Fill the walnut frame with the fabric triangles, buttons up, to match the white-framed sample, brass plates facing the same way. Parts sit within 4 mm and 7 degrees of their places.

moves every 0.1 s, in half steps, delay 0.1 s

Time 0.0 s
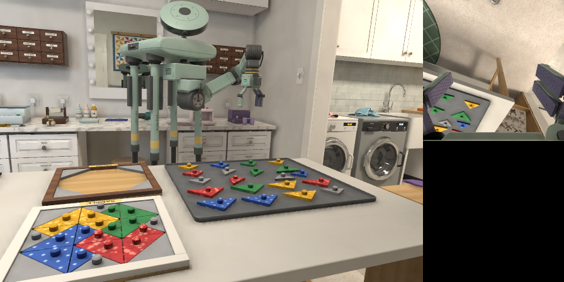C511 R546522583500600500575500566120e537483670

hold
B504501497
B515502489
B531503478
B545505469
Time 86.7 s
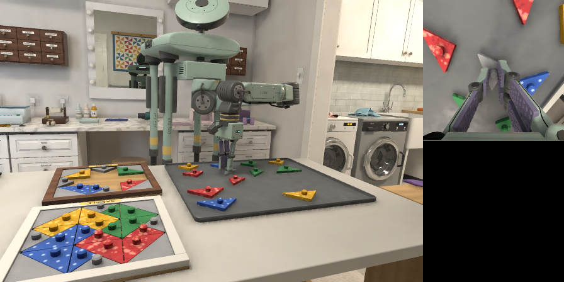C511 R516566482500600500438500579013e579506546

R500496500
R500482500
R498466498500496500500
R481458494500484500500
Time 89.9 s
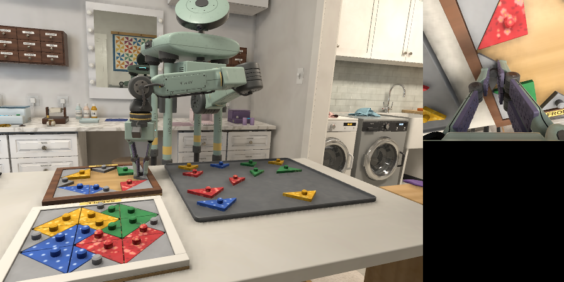C511 R448565459500600500400500492013e530493496

hold
R500500500500500500513
hold
hold
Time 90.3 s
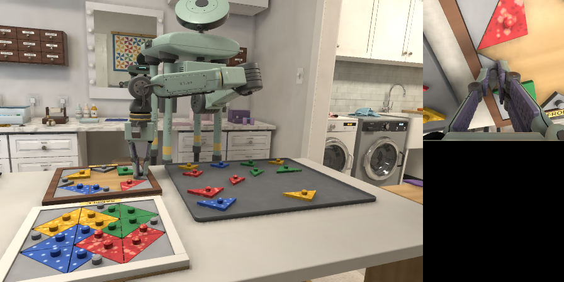C511 R448565459500600500400500492017e530493496

hold
R500498500
R500488500
R504476500
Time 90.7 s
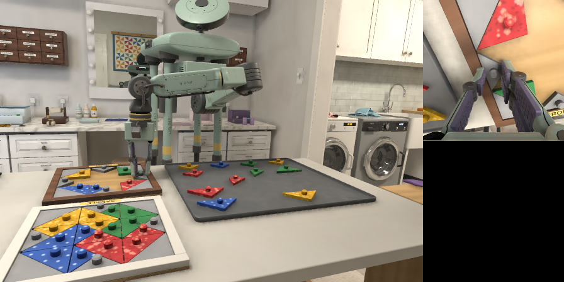C511 R448565459500600500400500492026e530493496

R522464500500502500500
R546458502
R572464501500502500500
R593474501
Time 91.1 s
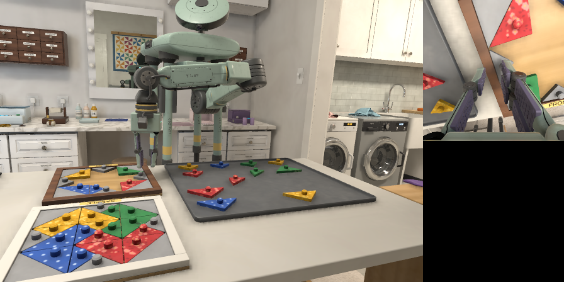C511 R455558459500600500400500493026e534490499

R605482502500502500500
R607488502
R605492502
R605496502502502500500
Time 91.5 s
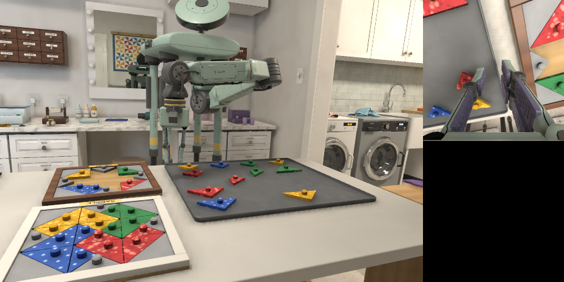C511 R476554459499600499400499494026e549488510

R606498500e559514555
R604502500500502498500
R605506502500502498500
R603510502
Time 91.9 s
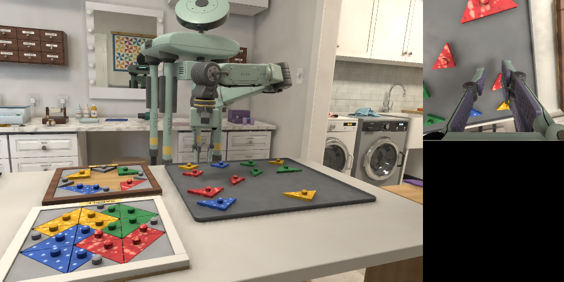C511 R498554460500600500400500495026e562490522

R597514501500502500500
R589520502
R568526502500502498500
R544528500500502498500
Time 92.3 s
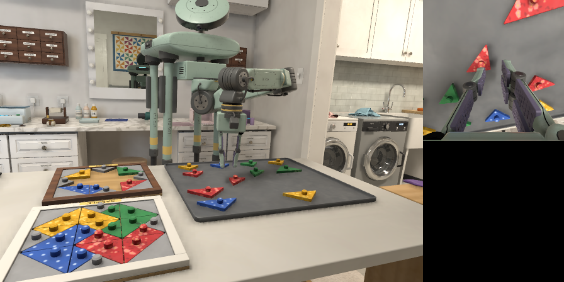C511 R517557460499600500400499496026e570493533

R520518498
R506506499
hold
hold
hold
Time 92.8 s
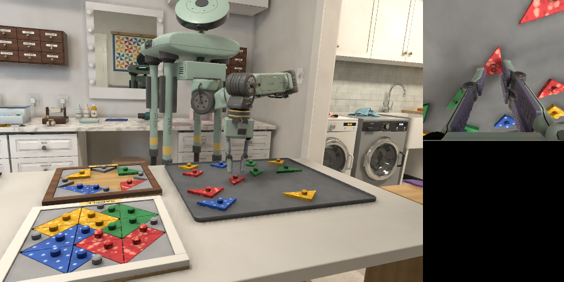C511 R521560460500600500400500497026e572495535

R500516500
R500530500
R500530500
R500516498
R500506500
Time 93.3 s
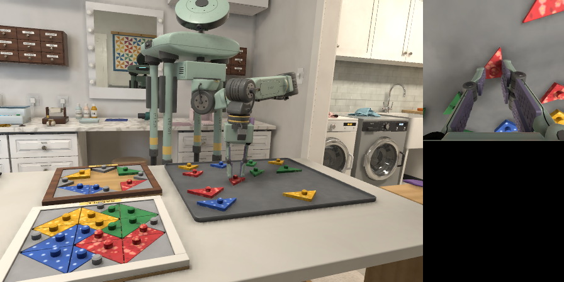C511 R522565460500600500400500497026e573497535

hold
hold
R500500500
R500500500500500500474
hold
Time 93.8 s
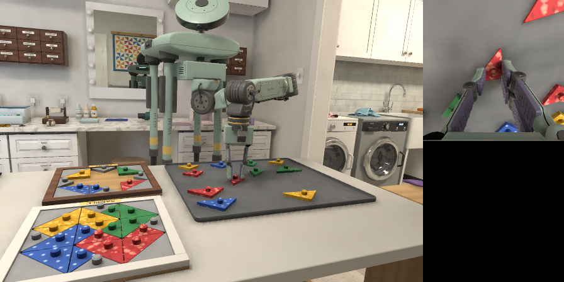C511 R521565460500600500400500497026e573498535

hold
hold
hold
hold
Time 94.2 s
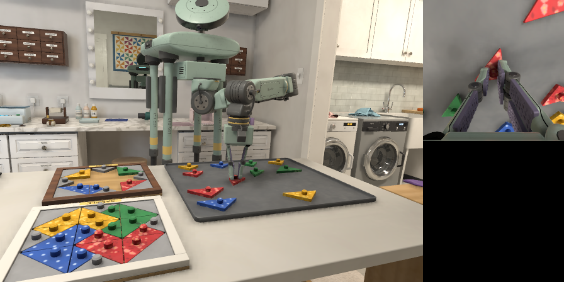C511 R521565460500600500400500497013e573498535

hold
hold
R500496500
R500482500
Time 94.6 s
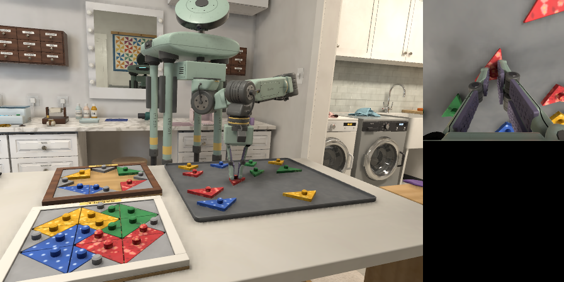C511 R521565460500600500400500497013e573497535

R496466498500502500500
R478458496500508500500
R451456495500514500500
R423464491502518500500
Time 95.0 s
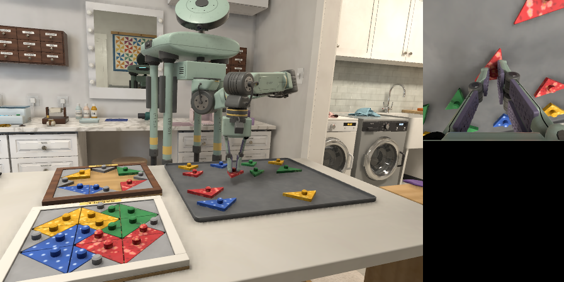C511 R519559460500600499400500501013e572495534

R401470489502520500500
R390482488500520500500
R390488488500520500500
R388492486500520502500
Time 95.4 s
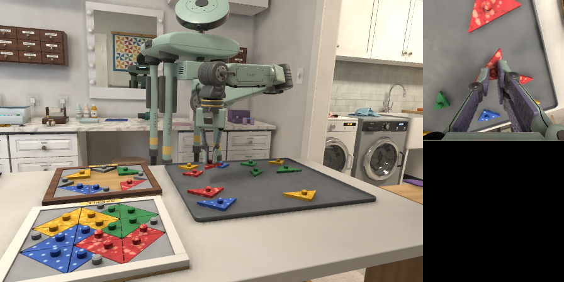C511 R498553458500600500401500515013e563491523

R390494486500520502500
R386498487498520502500
R386502487498520500500
R388506486498520500500
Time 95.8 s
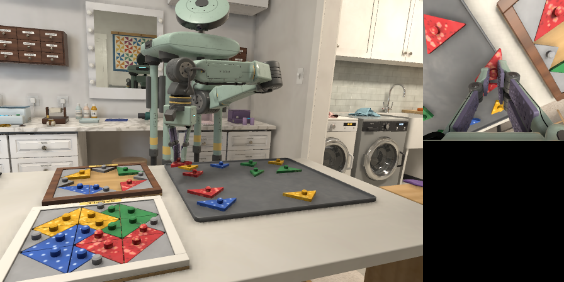C511 R475552455500600500404500529013e550490509

R390508486500520500500e420516443
R398514487500520500500
R407520491500520502500
R431524492498518502500
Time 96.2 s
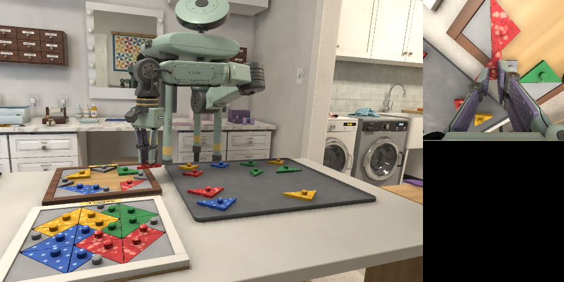C511 R453555452501600501410500543013e533493497

R455526494498514502500
R480518496498508500500
R494508499500504500500
hold
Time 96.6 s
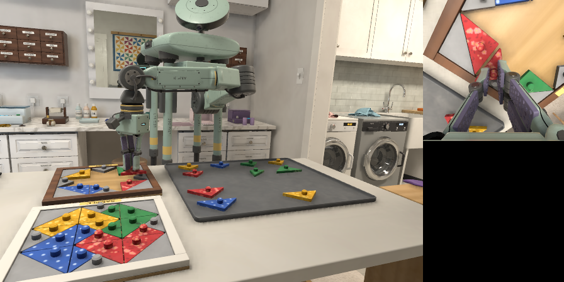C511 R445559451500600500413500550013e525496493

hold
R500514500
R500526502
R500528502
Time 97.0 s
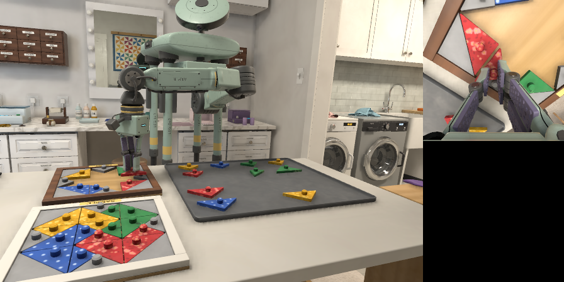C511 R445561451500600500414500550013e525496493

R502520500
R504514500
R504510500
R504508500
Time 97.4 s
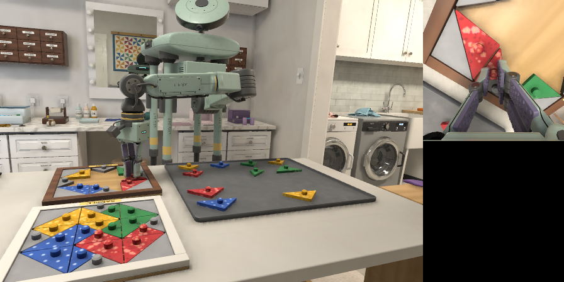C511 R445565451500600500414500550013e525498492

hold
R500502500
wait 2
R500500500500500500513
hold
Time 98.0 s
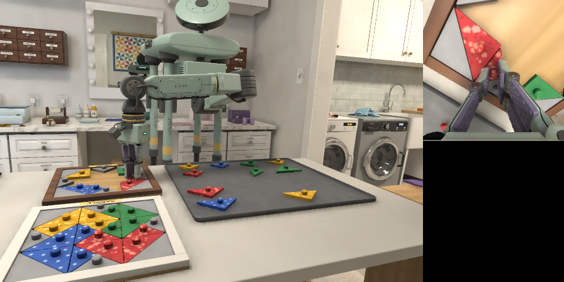C511 R446565451500600500414500550013e526499492

hold
hold
hold
hold
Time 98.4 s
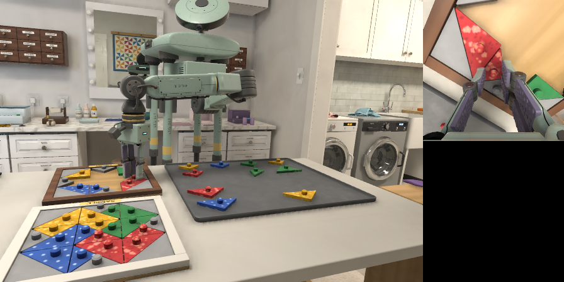C511 R446565451500600500414500550026e526499492

R500494500
R500482500
R511470507
R532464519500502500500
R558464535
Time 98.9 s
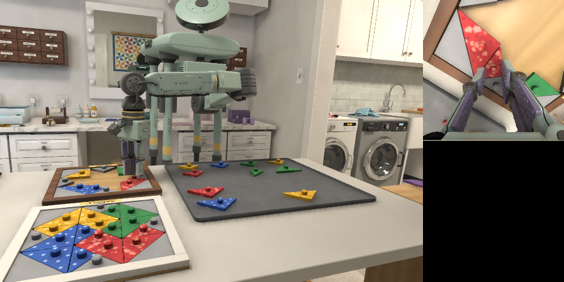C511 R446562451500600500414500550026e526497493

R577472545
R587480554
R594486557
R594490556
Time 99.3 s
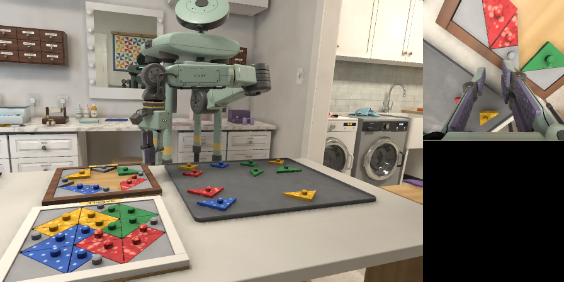C511 R461556460500600500414500551026e541493502

R594492556
R596494557
R594496557502502500500
R596498557e573512590
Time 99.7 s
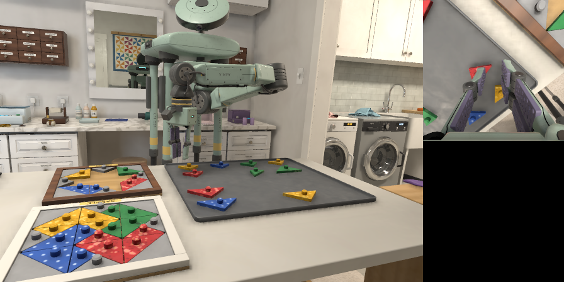C511 R480554472500600499414500551026e559491517

R596498559e569516596
R596500559
R596502557
R596504555
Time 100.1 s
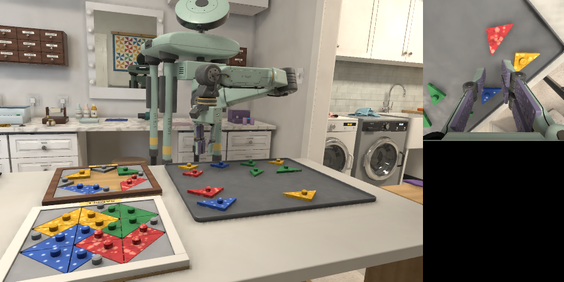C511 R499553484500600500415500552026e573494537

R594504555
R596506557
R594508557500502500500
R591514554
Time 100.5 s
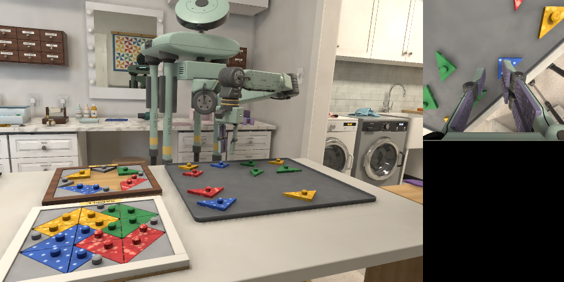C511 R519554496499600500415500552026e582498562

R585516550
R570520542502500498500
R551524531
R528522517
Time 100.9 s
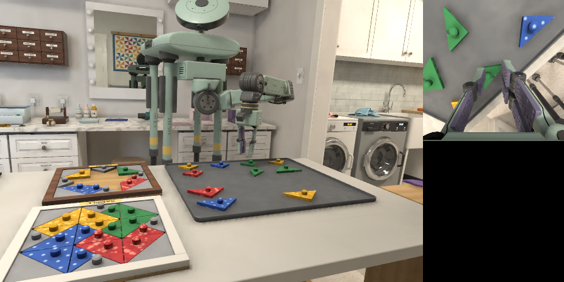C511 R536557506499600499415500553026e583504584

R513512507
hold
hold
hold
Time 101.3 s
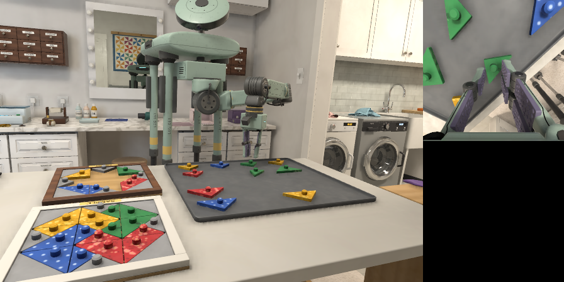C511 R540560509500600500415500553026e583506588

R500514500e502514498
R500528498
R500528498
R500518500
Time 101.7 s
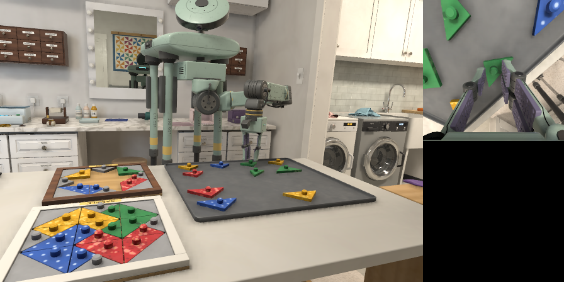C511 R540564508500600500415500553026e583509588

hold
hold
hold
R500500498500500500474
hold
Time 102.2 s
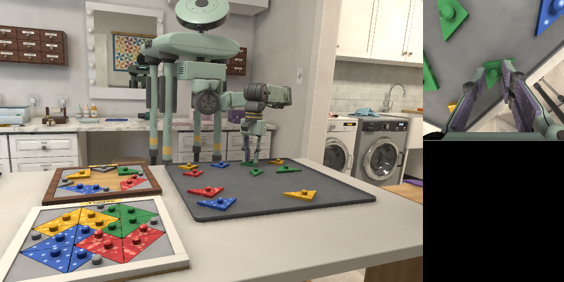C511 R540565509500600500415500553026e583510588

R500500500
hold
hold
hold
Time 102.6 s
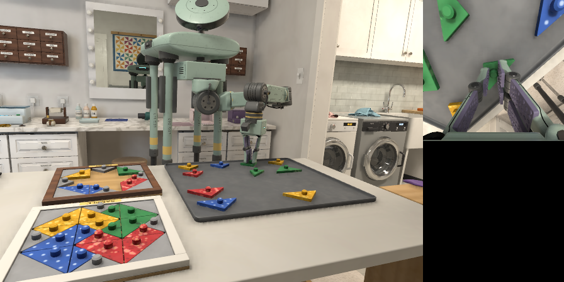C511 R540565509500600500415500553013e583510588

hold
hold
R500490500
R500474500
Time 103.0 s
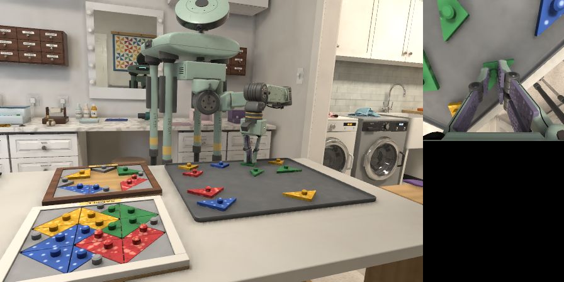C511 R540565509500600500415500553013e583510588

R487462495500508500500
R465460487500524500500
R436464478500534500500
R413474472500536500500
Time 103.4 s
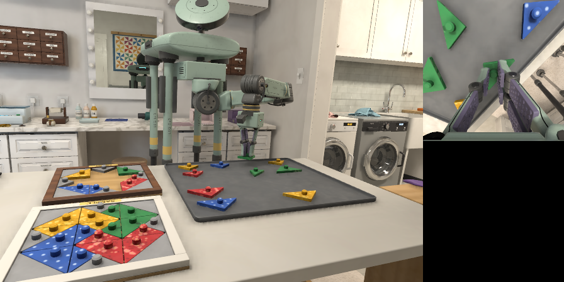C511 R535558507500600500421500561013e583506585

R399480467500538500500
R394486466500538502500
R392488464500538502500
R396492464500536502500
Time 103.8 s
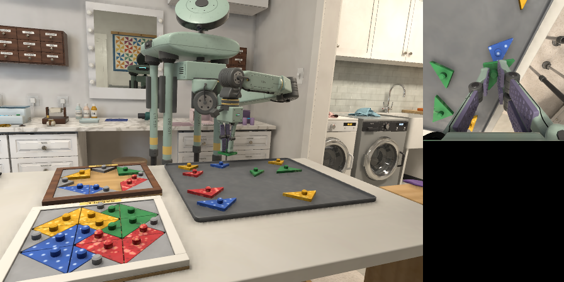C511 R515554500500600500440500580013e582501563

R392492464500538500500
R394496466500536502500
R394496466500538502500
R394498464498538502500
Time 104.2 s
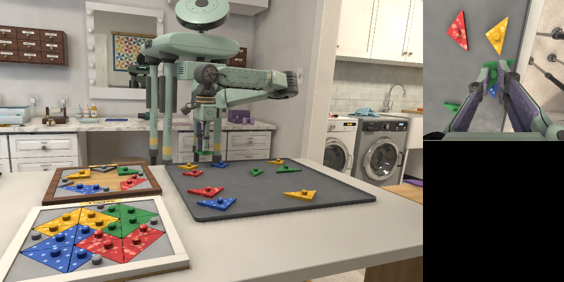C511 R493553493500600501463500593013e574497538

R394498464498536500500e430500396
R394498466498536500500
R394500466500538502500
R396502466500538502500
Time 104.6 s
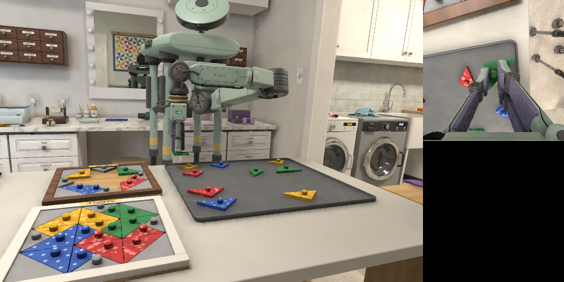C511 R471552485501600500490500599013e558496515

R396504464498536500500
R394504464498536500500
R394506466498538502500
R396510464498538502500
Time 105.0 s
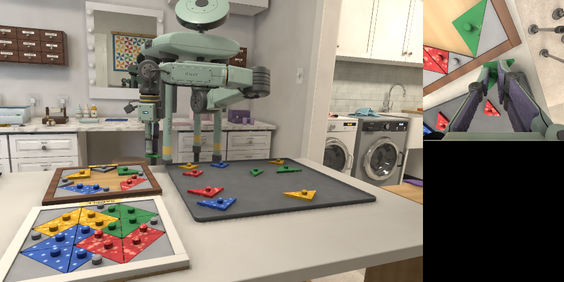C511 R449553478501600501516499599013e539496499

R400512465498536502500
R407514469500536502500
R421520473500536502500
R444524479498532500500
